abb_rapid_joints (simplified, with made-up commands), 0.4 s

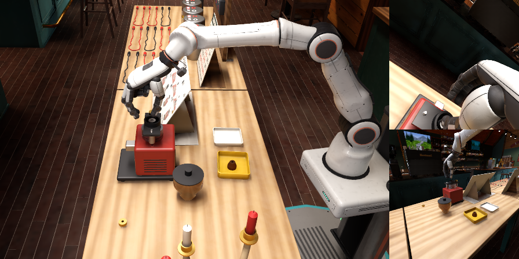R joints 16 27 70 -9 53 -23, 783 -168 1042, 1 0 -100, 99 -17 1, 36, tips 22 37 177, 33 95 178, 9 95 178, -14 57 94, -30 55 85. Torso joints 429. Base. Camera 884 918 1780, -20 -78 -60, -97 22 4
MoveAbsJ [15.8,27.2,70.0,-8.9,53.2,-22.6], v10, fine, tool0;
g_MoveTo 36.4;
Set_thumb [21.7,37.5,176.9];
Set_index [33.3,94.9,178.4];
Set_middle [9.2,95.4,178.1];
Set_ring [-14.2,57.1,93.8];
Set_little [-30.0,55.3,84.7];
Set_torso [429.4];
Set_base [0.0,0.0,0.0];

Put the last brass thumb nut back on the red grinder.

MoveAbsJ [6.8,31.5,64.8,-16.7,53.9,-10.5], v300, fine, tool0;
Set_thumb [21.7,37.7,176.9];
Set_ring [-14.3,57.4,93.8];
Set_little [-29.6,55.4,84.8];
Set_base [-0.1,0.1,0.0];
